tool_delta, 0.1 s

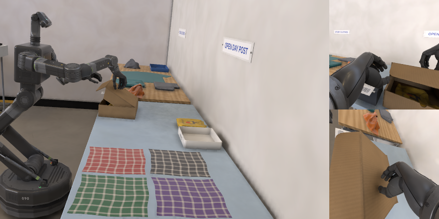R -292 480 2118, -3 100 -5, 56 6 83, 23, tips 14 28 124, 21 67 125, 4 66 125, -13 67 121, -28 68 109. L -464 480 2297, 84 44 -32, -54 59 -60, 24, tips 15 -27 124, 21 -67 126, 4 -66 125, -13 -67 122, -28 -68 109. Base. Camera 674, 3 28 96, 100 -10 0

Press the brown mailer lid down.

R501499503500500500501t502499501i500500500m500500500r500499500l500500500 L515507504496494517501t500501500i500500500m500500500r500500500l500500500 B500500500
